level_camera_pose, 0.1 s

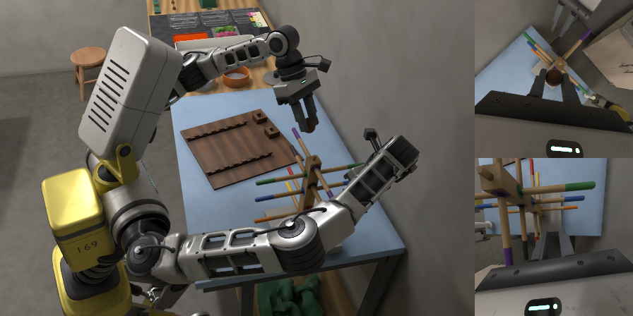R 289 742 700, -17 90 39, 92 0 40, 20. L 178 624 808, 35 87 -35, -70 -1 -71, 30. Base. Camera 1005, 0 68 74, 100 0 0
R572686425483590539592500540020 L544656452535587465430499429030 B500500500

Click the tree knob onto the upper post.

L547660444532586461424499435020
